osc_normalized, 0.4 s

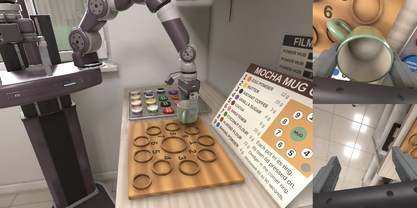R 345 -59 330, 0 0 -100, 0 100 0, 94. L 400 454 97, 0 0 -100, -93 35 0, 87. Base. Camera 893 -67 436, -74 54 -41, 61 79 -5

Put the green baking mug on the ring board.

[0.000, 0.000, 0.000, 0.000, 0.000, 0.000, -1.00, 0.279, -0.540, -0.002, -0.002, -0.001, 0.370, -0.64, 0.000, 0.000, 0.000]
